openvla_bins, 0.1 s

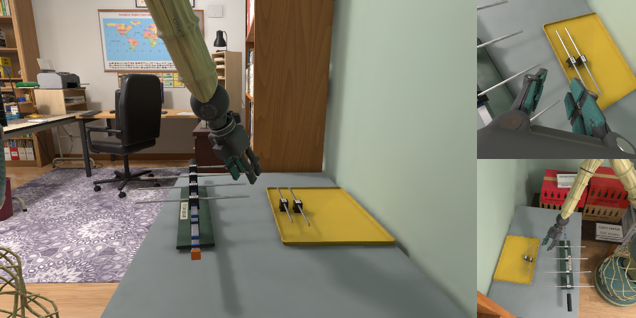R 20 33 809, 36 69 62, 78 14 -61, 44. Camera 383, 0 -97 -25

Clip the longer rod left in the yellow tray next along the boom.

142 129 133 127 110 124 101
